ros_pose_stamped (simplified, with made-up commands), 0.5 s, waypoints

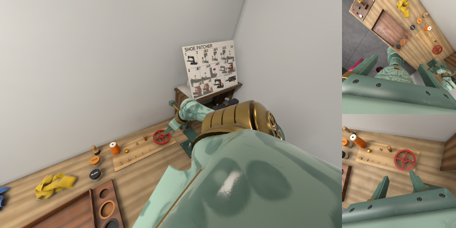R 297 -430 972, 49 -3 -87, -9 -100 -2, 56. L 410 38 1367, 0 0 -100, 0 -100 0, 110. Base. Head -60 42. Camera 86 -73 1449, 37 -64 -67, -87 -50 0
right_pose: {position: {x: 0.2969, y: -0.4302, z: 0.9720}, orientation: {x: 0.966, y: -0.044, z: 0.256, w: 0.003}}
right_gripper: {position: 0.0559}
left_pose: {position: {x: 0.4100, y: 0.0379, z: 1.3665}, orientation: {x: -1.000, y: 0.000, z: 0.001, w: 0.001}}
left_gripper: {position: 0.1100}
base: {forward: 0.0000, left: 0.0000, turn_left: 0.000}
head: {pan: -1.047, tilt: 0.732}

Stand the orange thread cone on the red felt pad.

right_pose: {position: {x: 0.4528, y: -0.3237, z: 0.9499}, orientation: {x: 0.964, y: -0.131, z: 0.233, w: 0.019}}
left_pose: {position: {x: 0.4098, y: 0.0381, z: 1.3668}, orientation: {x: -1.000, y: 0.000, z: 0.001, w: 0.000}}
